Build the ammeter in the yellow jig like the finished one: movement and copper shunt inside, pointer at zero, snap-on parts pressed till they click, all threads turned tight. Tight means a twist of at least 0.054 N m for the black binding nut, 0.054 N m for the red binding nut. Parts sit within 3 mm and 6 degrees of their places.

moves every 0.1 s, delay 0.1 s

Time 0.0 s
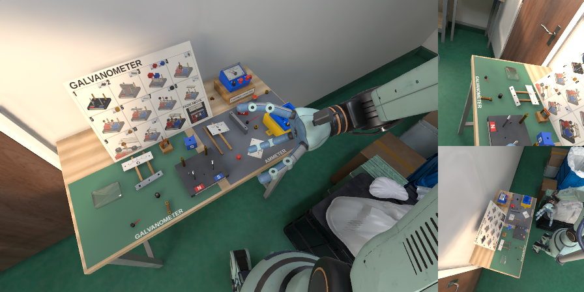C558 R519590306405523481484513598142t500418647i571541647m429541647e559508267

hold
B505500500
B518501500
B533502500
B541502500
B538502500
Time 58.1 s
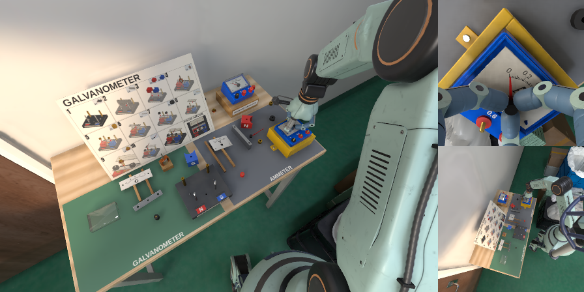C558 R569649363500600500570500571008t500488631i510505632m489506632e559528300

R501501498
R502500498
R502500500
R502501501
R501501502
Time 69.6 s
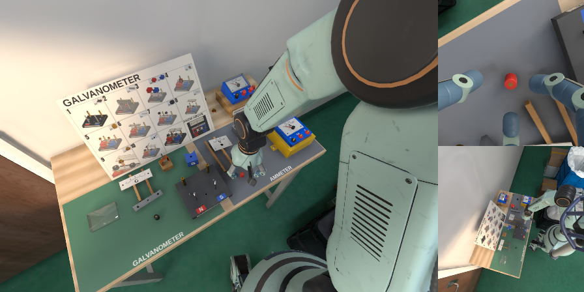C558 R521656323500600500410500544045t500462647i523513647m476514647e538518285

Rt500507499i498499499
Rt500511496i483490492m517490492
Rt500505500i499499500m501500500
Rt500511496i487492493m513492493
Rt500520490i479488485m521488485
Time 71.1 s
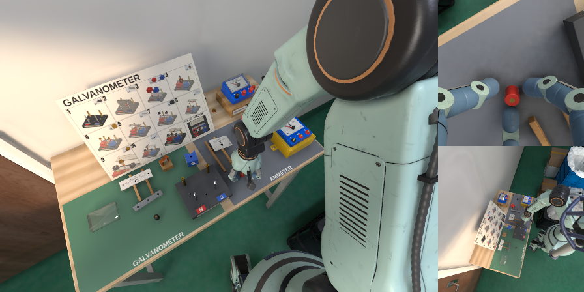C558 R522663323500600500410500544028t500478647i519511647m481511647e536522291

Rt500503499i496497498m504498498
R499500501t500507497i491495496m509495496
Rt500505500i496497500m504498500
Ri498499501
Rt500501502i499500502m500500502
Rt500504501i497499501m503498501
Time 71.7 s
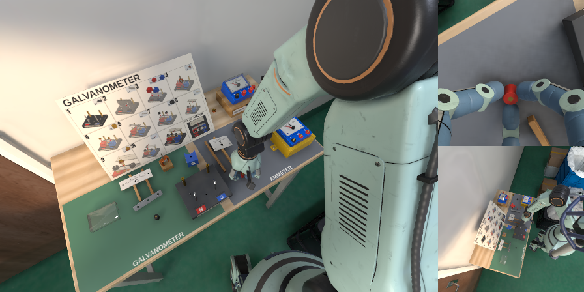C558 R522663323500600500410500544016t500484646i514508646m486508646e536522291

Rt500505500i496498500m504498500
Rt500506500i496497500m504498500
Rt500503498i497498498m503498498
Rt500505496i492495495m507495495
Rt500508495i488493493m512493493
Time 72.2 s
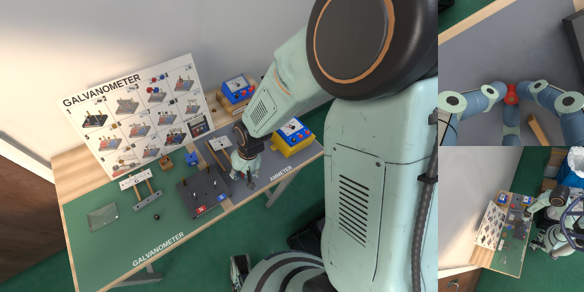C558 R522663323500600500410500544012t500486647i512507647m487508647e536522291

hold
R500498500i490494494m511494494
R500496500
R500493500
R500489500
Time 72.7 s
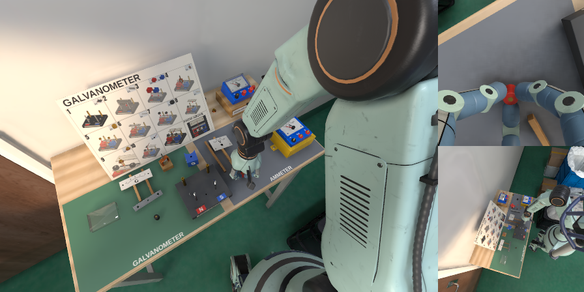C558 R522663323500600500410500544011t500487646i511506646m488507646e536522290

R500490500
hold
hold
R501498501500499500500
R506489504501494500500
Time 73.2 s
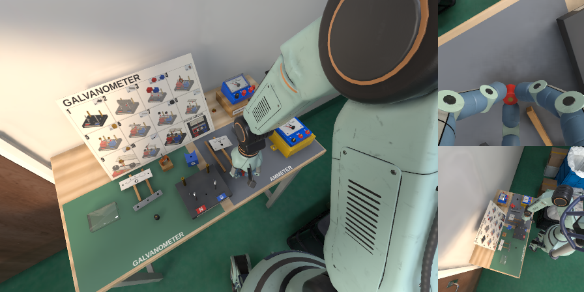C558 R522659323500600500410500544011t500487646i511506646m488507646e537519287

R514479508503487501500
R524475513503478500500
R533474518503471499500
R538475523502467498500
R541476525501465497500
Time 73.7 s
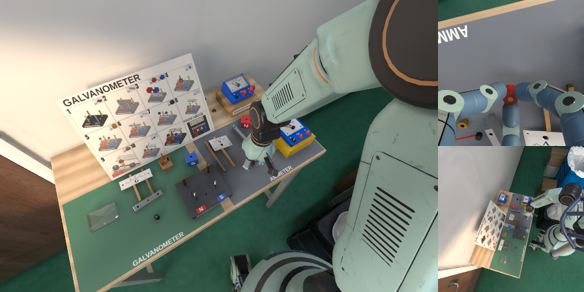C558 R532649329499600504401499514011t500487646i511506646m488507646e544514280

R543479526501464496500
R544481526501464497500
R545484526500464497500
R546487526500463497500
R544493526499464497500
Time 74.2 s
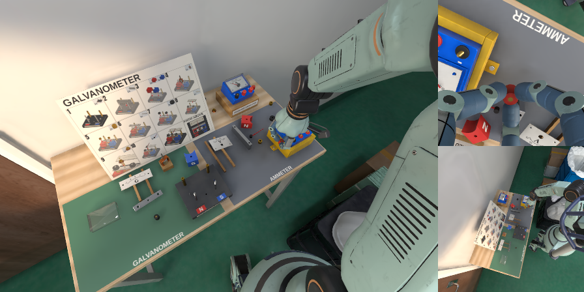C558 R558637344501600506417504445011t500487646i511506646m488507646e554514280

R541500525498466498500
R532510519497471499500
R521517512496479500500
R509513506497489500500
R503505502499496500500
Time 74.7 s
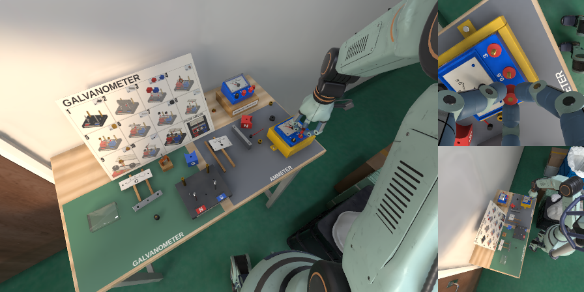C558 R574639353500600501453501412011t500487646i511506646m488507646e560520289

hold
hold
R499503499
R500506499
R500507499
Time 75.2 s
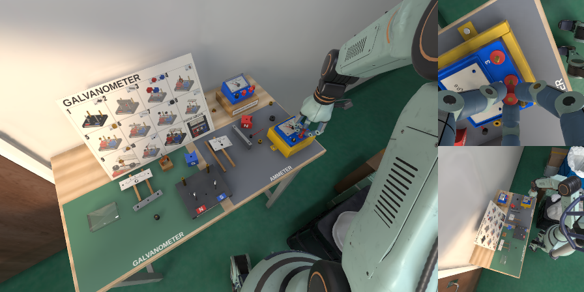C558 R575641354500600500456500410011t500487646i511506646m488507646e561521292

R500506500
R500504500
hold
hold
hold
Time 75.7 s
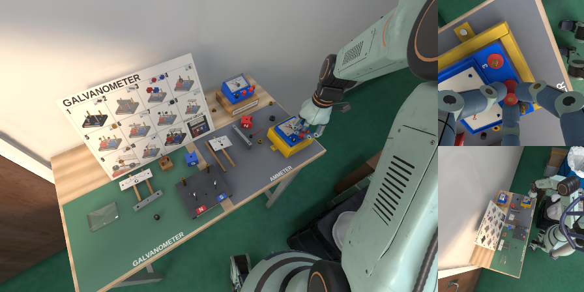C558 R575643354500600500456500410011t500487646i511506646m488507646e561522292

R500502500
R500504500
R500504500
R500503500500504500500
R500502500500525500500
R500502500500547500500
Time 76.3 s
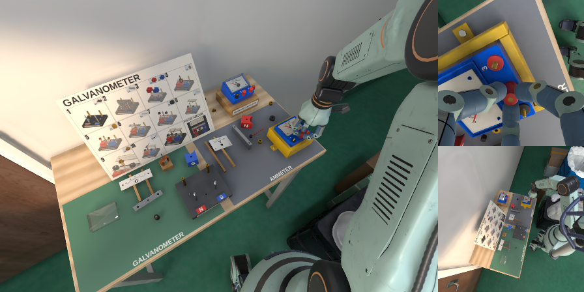C558 R575645354500600500454500411011t500487646i511506646m488507646e561522293

R500502500500558499500m509493495
R500501500500560499500
R500501500500561500500
R500502501500561501500
R500502501499560500500
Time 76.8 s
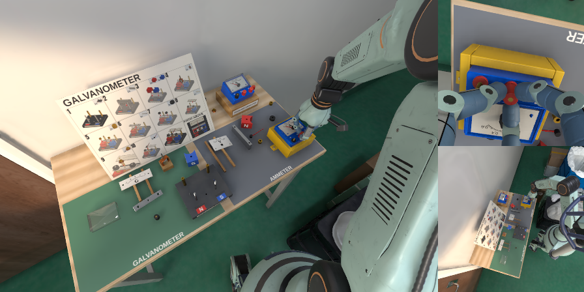C558 R575645354500600501400501491011t500487646i511506646m488507646e561522293

R500501501499561500500
R500501501500561500500
R501501501500561500500
R501501501500561500500
R501502501500561500500
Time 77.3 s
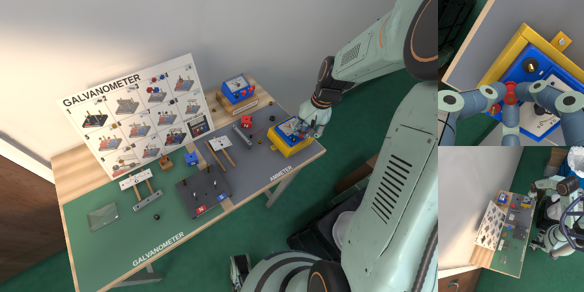C558 R575645354500600500448500586011t500486646i511506646m488507646e561523294

R501501500500561500500
R501501500500560500500
R501502500500561500500
R501501500500561500500
R501501500500561500500
